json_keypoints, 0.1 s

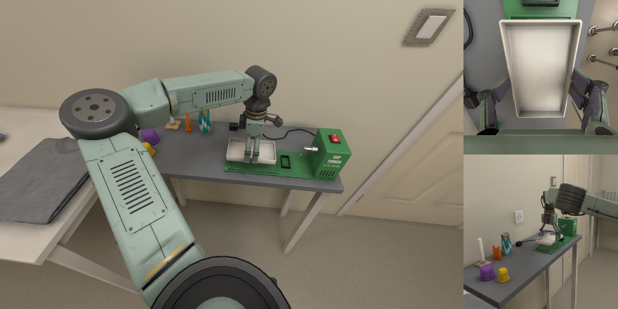R 689 -146 63, 0 1 -100, -97 25 0, 99. Base. Head -8 46. Camera 236 -11 523, 69 -10 -72, -14 -99 0
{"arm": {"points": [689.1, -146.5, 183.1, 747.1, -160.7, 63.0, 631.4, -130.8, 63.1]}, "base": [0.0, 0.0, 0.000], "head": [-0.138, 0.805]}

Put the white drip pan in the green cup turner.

{"arm": {"points": [685.6, -157.1, 168.1, 741.6, -171.9, 48.1, 629.6, -142.8, 48.1]}, "base": [-0.2, 0.1, 0.001]}
